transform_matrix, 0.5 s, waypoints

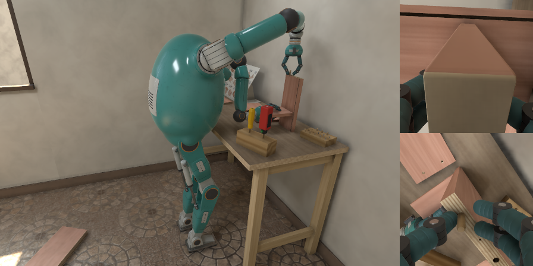R 549 -73 1078, 3 -1 -100, 78 -63 3, 15, tips 0 -17 146, 12 15 147, -12 15 145. L 469 -102 862, 100 -10 1, 1 1 -100, 11, tips 0 13 144, 12 -15 146, -12 -15 146. Base. Camera -434 -1180 1325, 34 85 -41, 93 -37 1
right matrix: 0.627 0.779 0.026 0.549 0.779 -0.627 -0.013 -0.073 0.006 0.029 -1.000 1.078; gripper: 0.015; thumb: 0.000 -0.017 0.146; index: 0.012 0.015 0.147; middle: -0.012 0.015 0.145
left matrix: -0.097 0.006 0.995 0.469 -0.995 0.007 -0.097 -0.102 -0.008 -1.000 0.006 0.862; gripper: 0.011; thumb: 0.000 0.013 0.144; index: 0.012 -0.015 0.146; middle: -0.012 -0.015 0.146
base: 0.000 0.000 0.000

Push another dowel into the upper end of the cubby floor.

right matrix: 0.626 0.780 0.023 0.551 0.780 -0.626 -0.005 -0.071 0.010 0.021 -1.000 1.060; gripper: 0.000; thumb: 0.000 -0.013 0.144; middle: -0.012 0.015 0.148
left matrix: -0.093 0.001 0.996 0.470 -0.996 0.010 -0.093 -0.100 -0.010 -1.000 0.000 0.860; gripper: 0.000; thumb: 0.000 -0.026 0.117; index: 0.012 0.023 0.122; middle: -0.012 0.023 0.123
